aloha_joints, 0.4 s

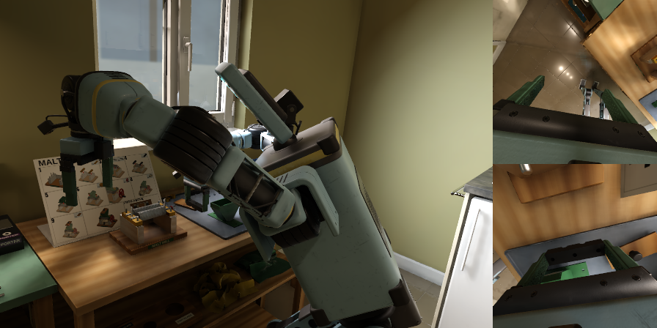R joints 130 51 -103 111 -87 82 0, 486 -248 77, 0 0 -100, 85 -52 0, 100. L joints -1 135 47 86 126 -96 28, 506 351 338, 0 0 -100, 0 -100 0, 110. Torso joints 346. Base. Camera 32 978 627, 20 -94 -28, -97 -23 7
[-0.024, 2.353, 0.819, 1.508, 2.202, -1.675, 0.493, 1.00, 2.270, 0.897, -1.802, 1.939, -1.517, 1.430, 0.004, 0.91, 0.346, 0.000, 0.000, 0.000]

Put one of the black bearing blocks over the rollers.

[-0.020, 2.354, 0.817, 1.507, 2.205, -1.676, 0.491, 1.00, 2.348, 0.691, -1.711, 1.759, -1.393, 1.544, 0.037, 0.85, 0.345, 0.000, 0.000, 0.000]
